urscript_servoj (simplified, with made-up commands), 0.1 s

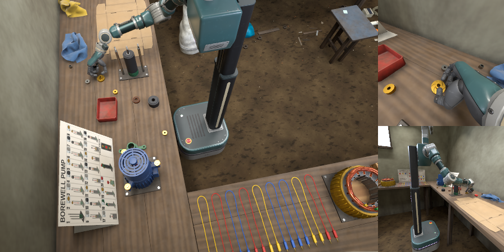R joints 22 30 -25 69 69 -46 -4, 592 -168 823, -8 50 -86, 99 15 -1, 11, tips 17 29 107, 17 66 108, 6 43 74, -10 40 66, -21 39 60. Torso joints 814. Base. Camera 348 811 2036, -13 -41 -90, -97 24 3
servoj([0.3926, 0.5279, -0.4302, 1.2117, 1.2016, -0.8032, -0.0747])
rq_move(226)
set_thumb([0.017, 0.029, 0.107])
set_index([0.017, 0.066, 0.108])
set_middle([0.006, 0.043, 0.074])
set_ring([-0.010, 0.040, 0.066])
set_little([-0.021, 0.039, 0.060])
set_torso([0.814])
set_base([0.000, 0.000, 0.0000])

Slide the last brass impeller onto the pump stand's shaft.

servoj([0.3657, 0.5102, -0.4313, 1.2211, 1.1386, -0.7529, 0.0010])
rq_move(227)
